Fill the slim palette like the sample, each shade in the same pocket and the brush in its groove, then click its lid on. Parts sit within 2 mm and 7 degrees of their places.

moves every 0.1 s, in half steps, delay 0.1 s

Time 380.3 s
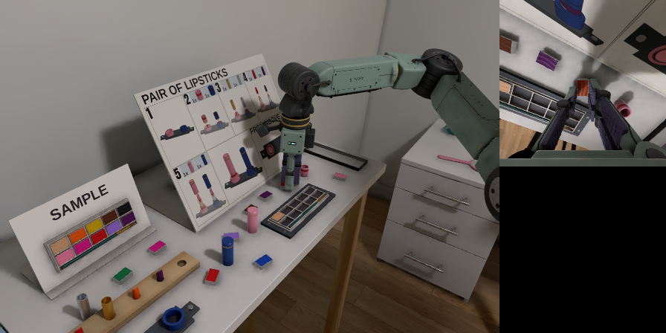C530 R528627449500600500519500598019e614569477

R500440496500466500500
R499450490500462500500
R498464484500462500500
R495482476500462500500
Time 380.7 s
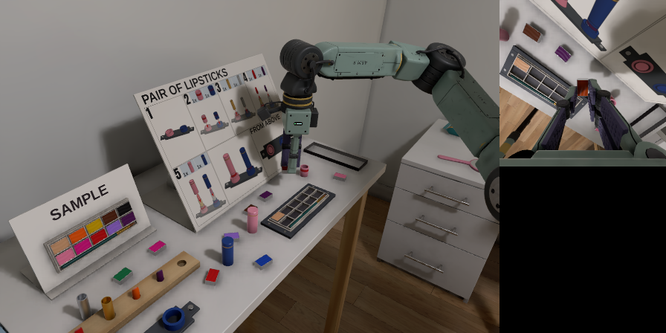C530 R528614447500600500493500600019e613566475

R494494468500462500500
R493506460500462500500
R493514458500462500500
R493518457500462500500
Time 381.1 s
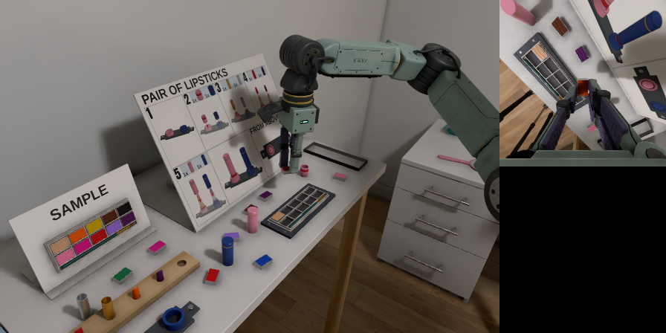C530 R527613440500600500466500594019e609567475

R493518457500462500500
R493520457500462500500
R495520456500462500500
R495520456500462500500
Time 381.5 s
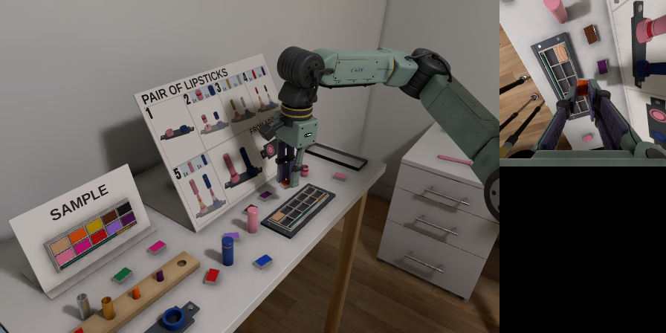C530 R526616432500600500444500583019e605569475

R494520462500464500500
R495524472500470500500
R499522488500480500500
R500516496500488500500
